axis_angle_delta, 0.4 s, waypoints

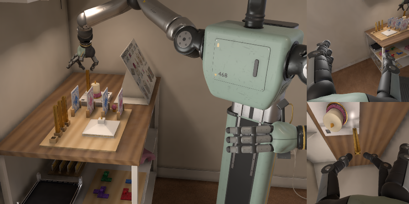R 47 -895 991, -24 -27 -93, 59 -80 8, 27, tips 0 -23 144, 23 98 133, 0 21 146, -23 98 133. L 441 142 1118, 34 -92 -17, -90 -27 -35, 126, tips 0 76 145, 23 -74 147, 0 -74 147, -23 -74 147. Base. Camera 1161 422 1536, -73 -56 -40, -62 79 2

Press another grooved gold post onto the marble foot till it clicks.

right position: 11.5 7.3 2.8; rotation: 0.02 0.00 1.00 27.9; gripper: 2.7; thumb: 0.0 -0.1 0.0; index: 0.0 0.4 -0.4; middle: 0.0 0.0 0.0; ring: 0.0 0.3 -0.3
left position: 0.0 0.0 0.0; rotation: -0.83 -0.56 -0.02 0.1
base: 0.0 0.0 0.0
